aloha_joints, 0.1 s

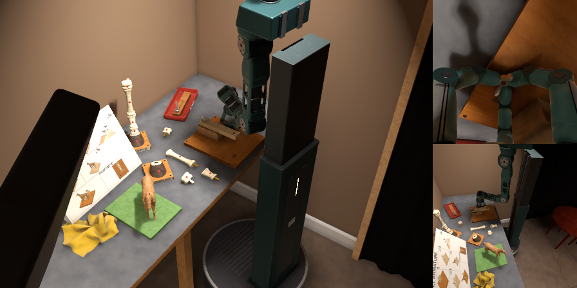R joints 23 -9 99 -35 -69 -118, 318 -165 822, 0 0 -100, -19 98 0, 9, tips 0 -15 136, 11 6 136, -9 5 135. Torso joints 794. Base. Camera -883 1183 2252, 53 -54 -65, -72 -70 0
[0.402, -0.155, 1.734, -0.607, -1.209, -2.054, 0.06, 0.000, -0.015, 0.136, 0.011, 0.006, 0.136, -0.009, 0.005, 0.135, 0.794, 0.000, 0.000, 0.000]

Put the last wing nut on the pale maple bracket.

[0.394, -0.162, 1.885, -0.585, -1.332, -2.130, 0.00, 0.000, -0.010, 0.133, 0.006, 0.003, 0.132, -0.006, 0.004, 0.132, 0.794, 0.000, 0.000, 0.000]
